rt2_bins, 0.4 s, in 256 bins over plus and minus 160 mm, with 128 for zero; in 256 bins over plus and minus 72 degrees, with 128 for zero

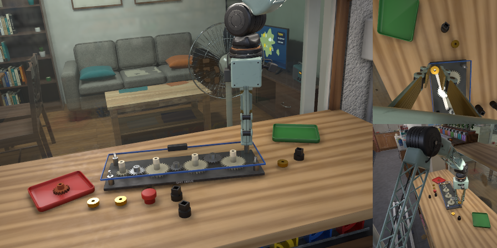R 665 419 72, 0 0 -100, -92 40 0, 28. Base. Camera -226 816 495, 91 -22 -36, -26 -96 -7

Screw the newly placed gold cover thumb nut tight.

0 128 128 128 128 128 105 192 128 128 128
